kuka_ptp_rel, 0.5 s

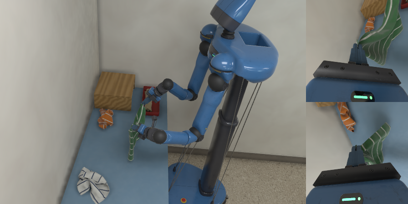R joints -42 6 125 -28 -100 -49, 477 -1 1132, 64 -5 -77, -75 18 -64, 3. L joints 38 7 112 68 -96 67, 521 296 1164, 64 -67 -38, -65 -20 -74, 2. Torso joints 817. Base. Camera 471 1508 2245, -3 -81 -59, -100 -3 9

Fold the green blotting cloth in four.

R: PTP_REL {A1 0.17, A2 -0.58, A3 4.31, A4 -1.97, A5 1.60, A6 -6.23}
R: GRIP(2.6)
L: PTP_REL {A1 2.52, A2 2.45, A3 -1.77, A4 5.20, A5 -6.34, A6 19.87}
L: GRIP(1.6)
